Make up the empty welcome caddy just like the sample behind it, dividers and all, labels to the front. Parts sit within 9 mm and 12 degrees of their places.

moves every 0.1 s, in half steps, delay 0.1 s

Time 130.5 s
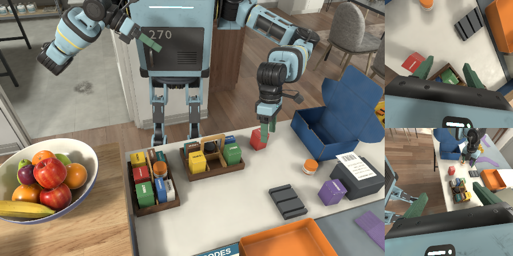C541 R474594458581558492519462409110e374614477 L572652413512596477450486415075e607602490

L593516490512468489500
L590520490510468488500
L587528490508468486500
L587536490508468486500
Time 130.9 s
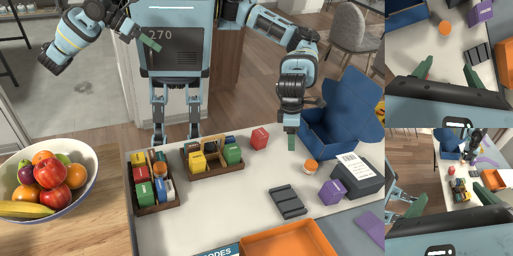C541 R474594458581558492519462409110e374614477 L593657410525596489472496404075e606602489

L582546491506470487500
L572560491502474491500
L552564493499482494500
L527556496498490496500
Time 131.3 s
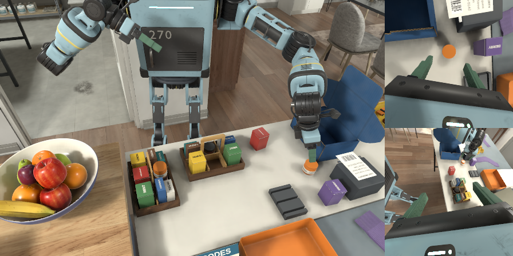C541 R474594458581558492519462409110e374614477 L608669408533594498491501400075e601606485

L510536497
L500516500
hold
hold
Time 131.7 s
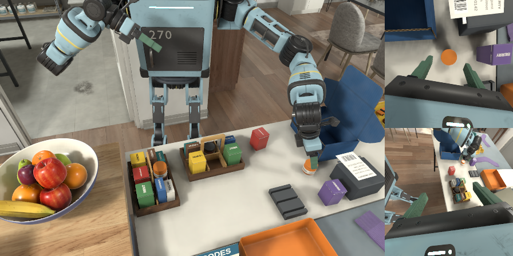C541 R474594458581558492519462409110e374614477 L609674408534594497493500400075e600608485

hold
hold
hold
L498500499
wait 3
L506514499
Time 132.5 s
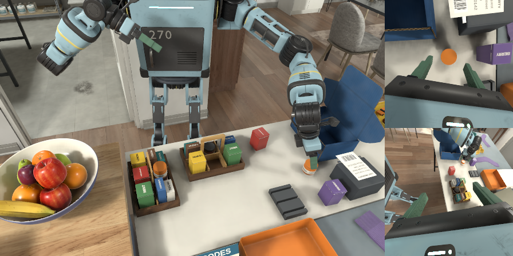C541 R474594458581558493519462409110e374614477 L609674408534594497493500400075e600608485

L510530500501500498500
L513542500
L514544498
L513538500
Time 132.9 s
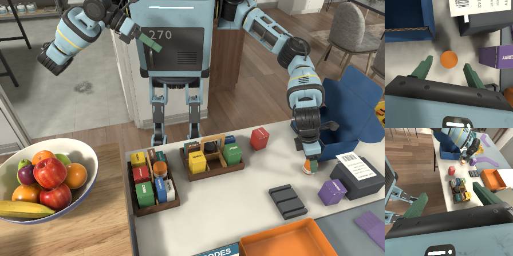C541 R474594458581558493519462409110e374614477 L611681408534594498493500400075e597611483

L510526500
L504514498
hold
hold
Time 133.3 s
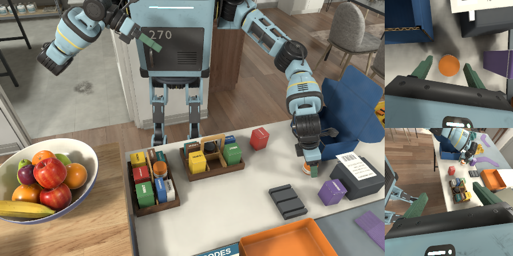C541 R474594458581558492519462409110e374614477 L613686408534594498493500400075e596613483

L502498501500500500460
L502500501500500500460
L500500500500500500460
L500500500500500500460
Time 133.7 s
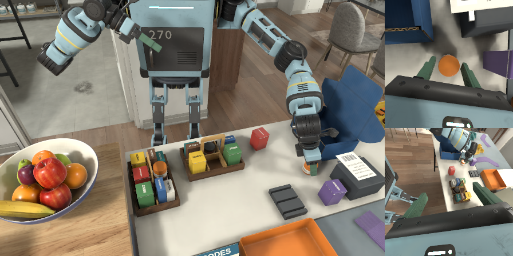C541 R474594458581558493519462409110e374614477 L613686408534594498493500400047e596613483

L500500500500500500490
L500500500500500500490
L500500500500500500490
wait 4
L500478500
L499452502
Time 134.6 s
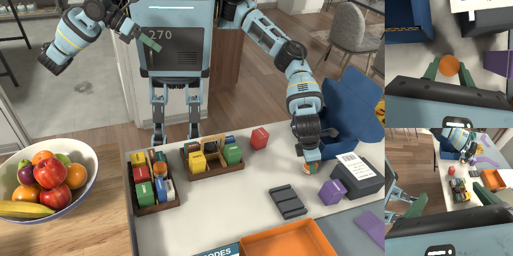C541 R474594458581558493519462409110e374614477 L613686408534594498493500400045e596613483

L496422502500506500500
L493404505500512500500
L489394507500520500500
L483394512500524500500
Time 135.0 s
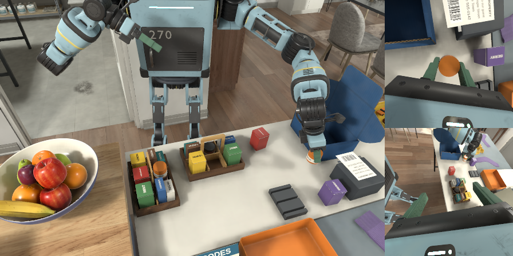C541 R474594458581558493519462409110e374614477 L612668408534594495486500401045e602606486

L473398522502526501500
L462404531502528501500
L448418543500528500500e533464536
L436438554500528500500
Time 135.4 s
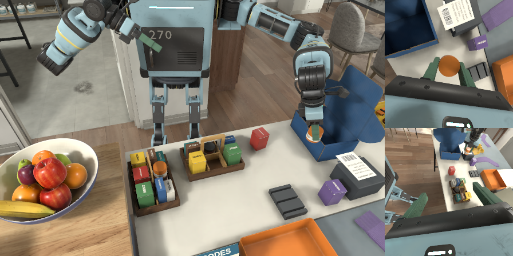C541 R474594458581558493519462409110e374614477 L605646414532594488466499406045e610598493

L424462563502528501500
L416484566502528501500
L410494564502530501500
L405500558502530501500
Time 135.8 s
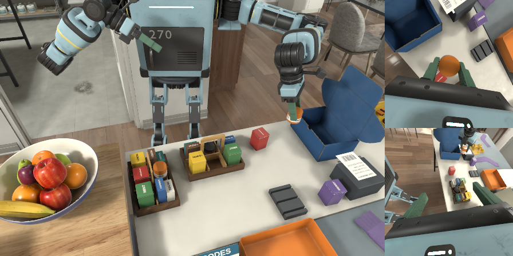C541 R474594458581558493519462409110e374614477 L586638429529594480444499417045e616594502

L398502544502528501500
L393502532503528500500
L388502518503528500500e469506449
L387502507502528501500
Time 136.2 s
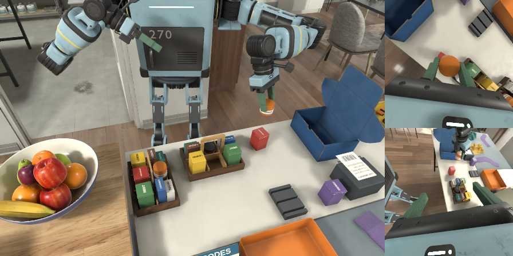C541 R474594458581558493519462409110e374614477 L563638437524594475427500431045e612596495

L387500494500528500500
L389500485499528502500
L392510478502528501500
L395524475500528500500
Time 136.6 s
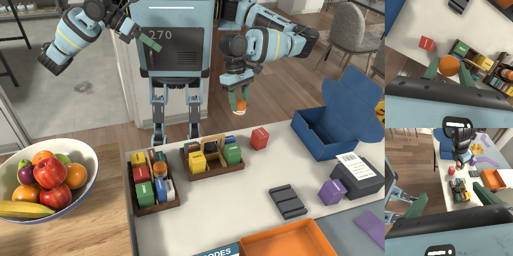C541 R474594458581558493519462409110e374614476 L542639435518594471416500446045e603598484

L405544478499528502500
L420564482499528502500e448526472
L440584485499524502500
L462592490500518500500
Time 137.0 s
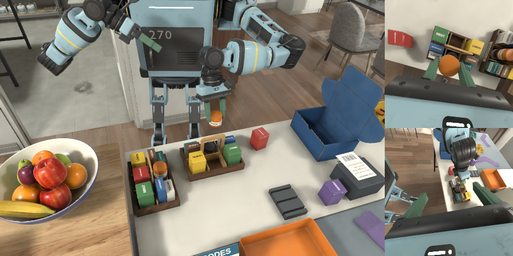C541 R474594458581558492519462409110e374614477 L522650430512594468406500465045e589603474

L481580495500512500500
L494556498
L500530500
L502510501
